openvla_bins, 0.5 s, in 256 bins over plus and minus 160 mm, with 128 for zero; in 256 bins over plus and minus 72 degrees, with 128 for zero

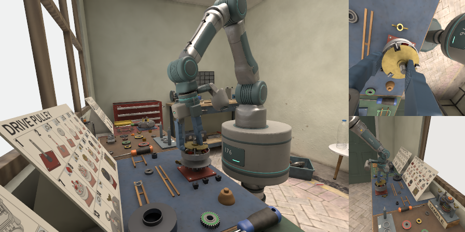R 82 90 589, 23 95 22, 90 -29 32, 56. Base. Camera 300, -5 -99 -16

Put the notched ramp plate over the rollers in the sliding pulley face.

128 132 129 128 128 128 187 128 128 128
